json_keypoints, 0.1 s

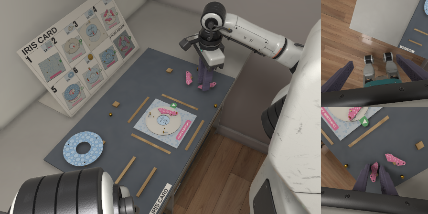R 165 -588 35, 0 0 -100, 29 -96 1, 29. L 357 18 270, 0 0 -100, 0 -100 0, 128. Base. Camera 292 77 718, 2 -63 -77, -100 -1 -2
{"right": {"points": [164.7, -587.3, 154.8, 157.9, -564.6, 34.7, 172.2, -611.1, 35.0]}, "left": {"points": [357.4, 18.1, 390.2, 357.4, -55.9, 270.3, 357.4, 92.1, 270.2]}, "base": [0.0, 0.0, 0.000]}

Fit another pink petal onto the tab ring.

{"right": {"points": [164.7, -587.1, 146.9, 158.0, -564.5, 26.8, 172.3, -610.9, 27.1]}, "left": {"points": [357.5, 18.3, 390.3, 357.5, -55.7, 270.4, 357.5, 92.3, 270.3]}, "base": [-0.2, 0.0, 0.000]}
